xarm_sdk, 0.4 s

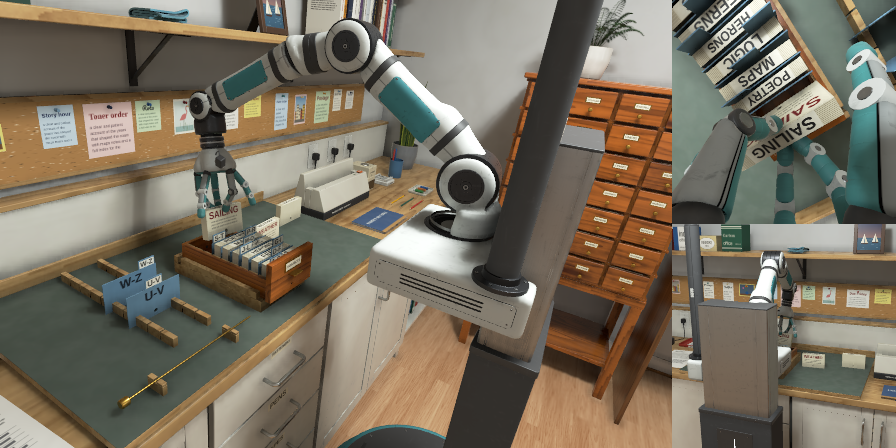R 639 112 997, -25 9 -96, 97 2 -25, 15, tips 0 -16 146, 91 -29 145, 8 13 146, -8 13 145, -89 -29 145. Base. Camera -107 855 1410, 44 -81 -39, -85 -51 10
arm.set_servo_cartesian([639.3, 111.6, 997.2, -165.4, -5.1, 89.7])
arm.set_gripper_position(82)
arm.move_thumb(0.0, -16.1, 146.2)
arm.move_index(90.6, -29.2, 144.9)
arm.move_middle(7.5, 13.3, 146.0)
arm.move_ring(-7.8, 13.3, 145.3)
arm.move_little(-89.1, -29.1, 144.9)
base.move(0.0, 0.0, 0.0)

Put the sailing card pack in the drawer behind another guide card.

arm.set_servo_cartesian([633.1, 111.7, 987.1, -164.0, -6.3, 89.6])
arm.set_gripper_position(3)
arm.move_thumb(0.0, 11.1, 127.0)
arm.move_index(90.5, -29.1, 145.0)
arm.move_middle(1.5, -10.7, 131.0)
arm.move_ring(-2.8, -8.7, 132.3)
arm.move_little(-88.8, -29.0, 145.0)
